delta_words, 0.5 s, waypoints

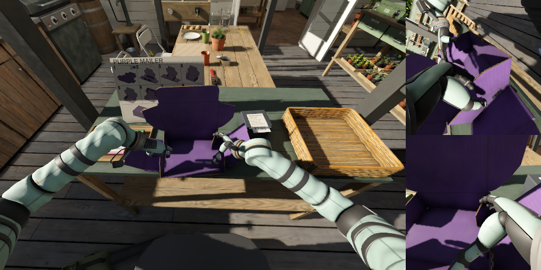R 37 510 342, -74 67 -1, 12 15 98, 81, tips 13 -31 89, 20 111 90, 1 111 91. L -159 509 310, -1 98 20, -100 0 -9, 30, tips 12 -18 105, 17 -61 106, 4 -61 105. Base. Head 0 45. Camera 579, 0 78 63, 100 0 0

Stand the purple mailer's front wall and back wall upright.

R down 3 tipnear 1t500500500i478492500m515500500 L right 1 up 4 near 10 tipnear 2 close 1t500498500i500501500m500501500 B500500500 E501500
